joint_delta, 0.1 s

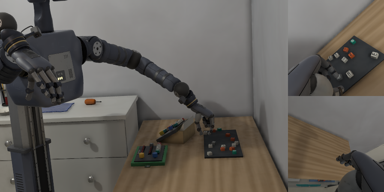R joints 36 100 -14 117 -88 72 -155, 435 -428 442, 0 0 -100, 100 0 0, 96, tips 15 -12 123, 21 106 124, 4 106 125, -13 107 122, -28 104 102. L joints -1 75 -25 95 43 -36 48, 468 515 71, 0 -2 -100, -95 -30 1, 11, tips 15 -28 124, 15 -65 125, 7 -44 75, -10 -40 66, -21 -39 60. Torso joints 793. Base. Camera 1296 -1282 675, -53 83 -21, 85 52 -7

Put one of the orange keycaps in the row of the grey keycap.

R498497503499498502500500 L588392526443368299673499t500500500i500499500m500500500r500500500l500501500 B500500500
